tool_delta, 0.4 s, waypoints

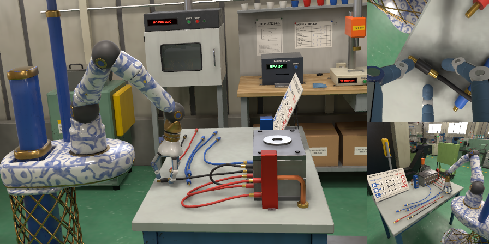R -103 660 1704, -18 98 1, 98 18 -8, 48, tips 0 -32 147, 28 16 147, -28 16 147. Base. Camera 1525, -2 26 97, 100 6 0

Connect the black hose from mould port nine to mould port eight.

R501501508500500500501t500500500i500500500m500500500 B500500500
